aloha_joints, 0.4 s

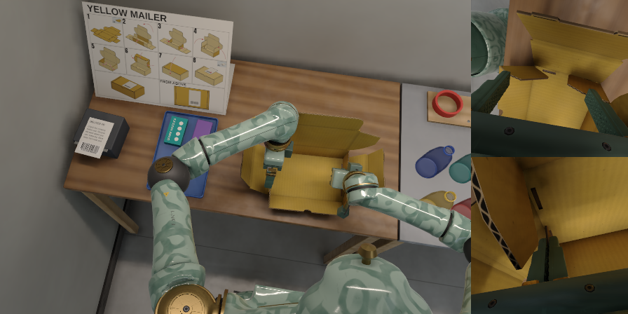R joints 64 28 -85 101 54 -90 104, 525 -97 38, 52 1 -85, -2 100 0, 2. L joints 77 25 -79 84 121 -119 9, 485 124 103, -20 1 -98, 98 2 -20, 103. Torso joints 320. Base. Camera 87 168 1179, 36 5 -93, 15 -99 1
[1.338, 0.435, -1.376, 1.458, 2.104, -2.080, 0.157, 0.94, 1.110, 0.495, -1.486, 1.760, 0.946, -1.573, 1.813, 0.02, 0.320, 0.000, 0.000, 0.000]

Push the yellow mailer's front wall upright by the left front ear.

[1.294, 0.441, -1.373, 1.495, 2.022, -2.022, 0.174, 0.94, 1.109, 0.493, -1.487, 1.750, 0.957, -1.568, 1.806, 0.00, 0.320, 0.000, 0.000, 0.001]
